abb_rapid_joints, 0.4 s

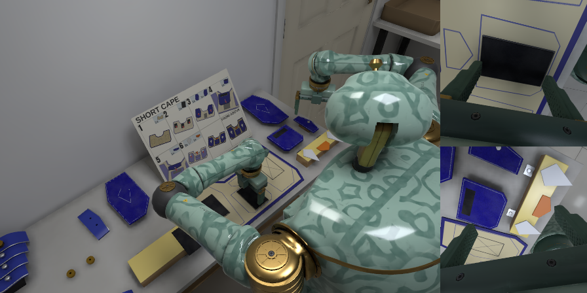R joints 95 70 -82 117 129 -115 -41, 433 -337 968, 0 1 -100, -82 -57 0, 110. L joints 88 15 -100 105 106 -98 32, 396 10 837, -1 1 -100, -100 0 1, 86. Torso joints 285. Base. Camera -51 420 1746, 56 -38 -74, -63 -78 -8
T_ROB_R: MoveAbsJ [95.1,70.1,-82.2,116.5,128.5,-114.9,-40.6], vmax, fine, tool0;
T_ROB_R: g_MoveTo 110.0;
T_ROB_L: MoveAbsJ [88.3,14.6,-99.9,105.4,106.0,-97.5,32.3], vmax, fine, tool0;
T_ROB_L: g_MoveTo 86.3;
Set_torso [284.9];
Set_base [0.0,0.0,0.0];

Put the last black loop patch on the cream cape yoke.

T_ROB_R: MoveAbsJ [95.0,70.1,-82.2,116.6,128.5,-114.8,-40.6], vmax, fine, tool0;
T_ROB_L: MoveAbsJ [92.5,31.2,-97.8,118.2,110.4,-100.3,28.7], vmax, fine, tool0;
T_ROB_L: g_MoveTo 110.0;
Set_base [-0.1,0.1,0.0];
